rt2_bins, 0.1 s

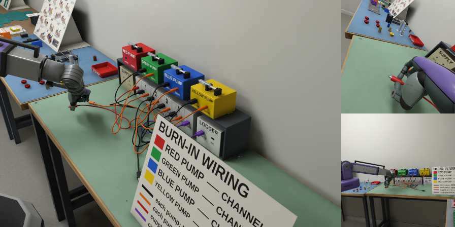R 561 27 838, -18 4 -98, 21 98 0, 0, tips 18 36 104, 19 59 104, 7 33 71, -8 29 65, -17 31 57. Base. Camera 730 -1240 1530, 15 85 -51, 98 -18 -1

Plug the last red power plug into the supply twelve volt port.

0 131 133 130 129 128 113 254 128 129 128 128 128 128 128 128 128 128 128 128 128 128 128 128 128 128
